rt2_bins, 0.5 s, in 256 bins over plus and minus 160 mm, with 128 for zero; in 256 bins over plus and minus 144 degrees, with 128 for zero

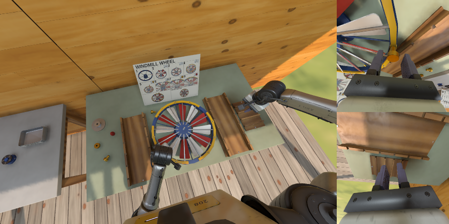R 356 -509 193, 0 1 -100, 95 32 0, 22. L 255 20 122, 14 8 -99, -44 90 1, 46. Base. Head -15 69. Camera 214 -14 801, 35 -9 -93, -26 -97 0

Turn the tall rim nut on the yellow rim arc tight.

0 128 128 128 128 128 128 195 131 151 183 135 114 127 132 128 128 128 128 128
